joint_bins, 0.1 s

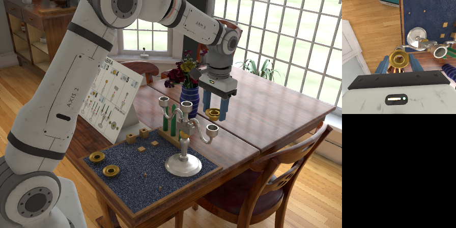R joints -18 29 90 0 61 2, 600 174 295, 0 0 -100, -26 96 0, 56. Torso joints 519. Base. Camera 109 -573 787, 37 79 -49, 91 -41 3

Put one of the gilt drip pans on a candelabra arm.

129 130 130 130 125 126 107 128 128 128 128
